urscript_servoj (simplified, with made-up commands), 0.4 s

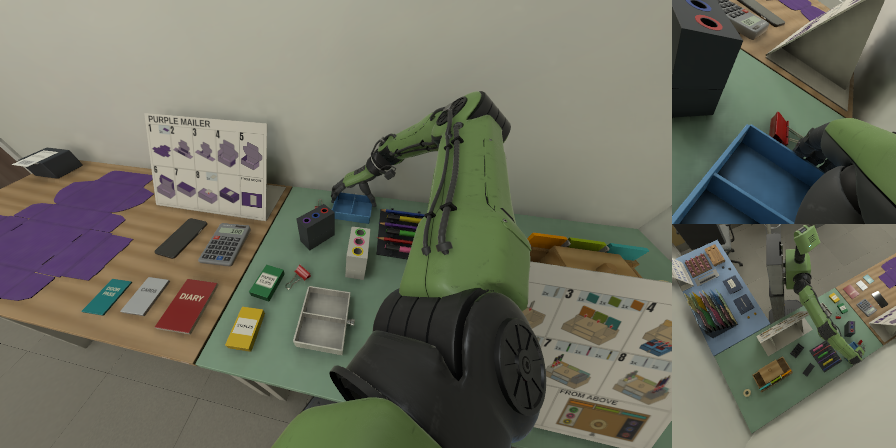R joints -51 111 65 47 89, 453 -550 25, -4 5 -100, 86 51 -1, 96, tips 17 -26 116, 21 116 118, 4 115 121, -13 115 118. Torso joints 558. Base. Head -49 46. Camera 103 -61 534, 46 -52 -72, -75 -66 0
servoj([-0.8841, 1.9358, 1.1293, 0.8203, 1.5456])
rq_move(0)
set_thumb([0.017, -0.026, 0.116])
set_index([0.021, 0.116, 0.118])
set_middle([0.004, 0.115, 0.121])
set_ring([-0.013, 0.115, 0.118])
set_torso([0.558])
set_base([0.000, 0.000, 0.0000])
set_head([-0.8510, 0.8004])

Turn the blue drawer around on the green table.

servoj([-0.8802, 1.9311, 1.1320, 0.8163, 1.5428])
set_thumb([0.011, -0.012, 0.121])
set_index([0.021, 0.101, 0.124])
set_middle([0.004, 0.103, 0.123])
set_ring([-0.012, 0.107, 0.120])
set_torso([0.588])
set_base([0.000, 0.000, 0.0002])
